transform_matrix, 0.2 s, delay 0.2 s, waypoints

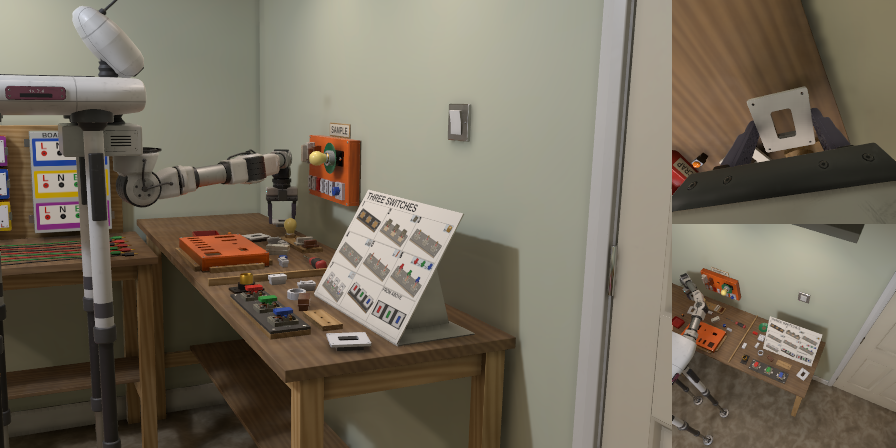R 799 376 906, 0 0 -100, 97 -25 0, 71. Base. Camera -72 -2100 1348, 40 90 -17, 92 -40 1
matrix: 0.250 0.968 0.003 0.799 0.968 -0.250 -0.002 0.376 -0.001 0.003 -1.000 0.906; gripper: 0.071
base: 0.000 0.000 0.000

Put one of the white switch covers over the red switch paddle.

matrix: 0.362 0.932 0.005 0.707 0.932 -0.362 -0.010 0.366 -0.007 0.008 -1.000 0.928; gripper: 0.062
